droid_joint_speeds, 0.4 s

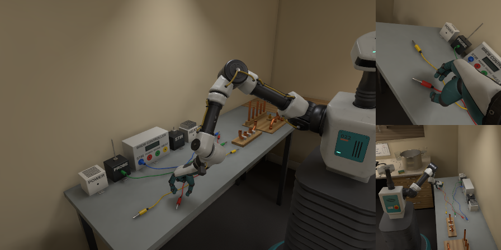R joints -32 137 103 -118 46 -52, 482 -464 43, 13 -6 -99, 46 -88 12, 37, tips 15 20 124, 24 72 125, 6 73 125, -10 40 66, -21 39 59. Torso joints 227. Base. Camera 976 94 661, -64 -65 -40, -70 71 -4

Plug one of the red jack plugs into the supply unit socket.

[-0.20, 0.04, -0.23, 0.31, -0.20, -0.26, 0.75, 0.000, 0.010, 0.000, 0.000, -0.016, 0.000, 0.000, -0.016, 0.000, 0.000, 0.000, 0.000, 0.000, 0.000, 0.000, 0.000, 0.000, 0.000, 0.000]
